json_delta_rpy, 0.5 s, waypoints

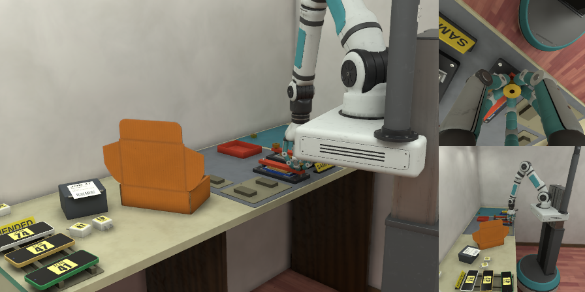R 352 -230 54, 0 0 -100, 46 89 0, 23, tips 0 -19 146, 18 -6 146, 12 16 146, -12 15 147, -18 -6 146. Base. Camera -323 1235 600, 54 -79 -28, -83 -56 -3

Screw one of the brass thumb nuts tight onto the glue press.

{"arm": {"position": {"x": 0.7, "y": -0.1, "z": 0.3}, "rotation": {"roll": -0.1, "pitch": 0.1, "yaw": -60.6}, "grip": 0.05, "thumb": {"thumb_x": 0.0, "thumb_y": 17.9, "thumb_z": -10.0}, "index": {"index_x": -21.9, "index_y": 7.9, "index_z": -14.8}, "middle": {"middle_x": -17.0, "middle_y": -19.0, "middle_z": -15.0}, "ring": {"ring_x": 15.9, "ring_y": -21.6, "ring_z": -16.0}, "little": {"little_x": 25.6, "little_y": 7.2, "little_z": -15.9}}, "base": {"forward": 0.2, "left": 0.0, "turn_left": 0.0}}
